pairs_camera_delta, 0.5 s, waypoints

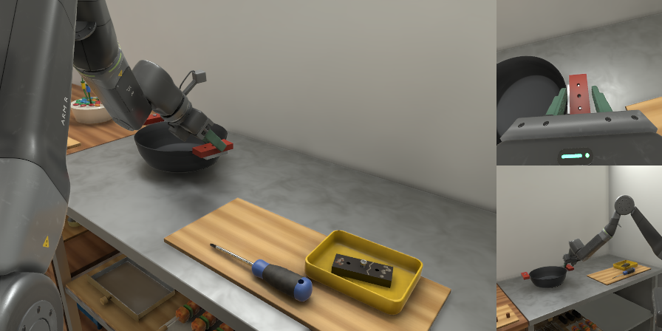R -83 -55 972, 53 48 70, 63 32 -70, 47. Base. Camera 1312, 1 -91 -41

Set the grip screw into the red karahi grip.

position x=+37 y=-13 z=-67 rotation rx=-3.2 ry=+1.1 rz=+6.1 | base forward=+0 left=+0 turn_left=+0.0
